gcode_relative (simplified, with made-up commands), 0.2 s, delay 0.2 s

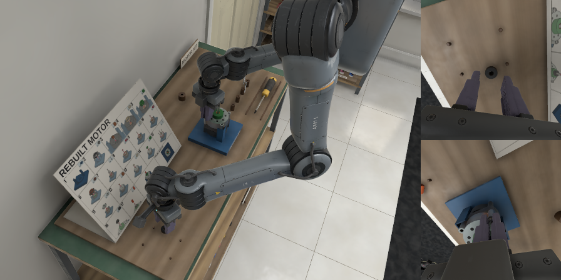R 308 28 125, 0 0 -100, 97 -24 0, 8. L 251 408 58, 0 0 -100, 91 -41 0, 37. Base. Camera -37 849 1087, 23 -59 -78, -90 -44 6

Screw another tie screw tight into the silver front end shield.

T1 G91 G1 X0.8 Y0.1 Z0.0 A-0.1 B0.3 C-25.3 S6.0
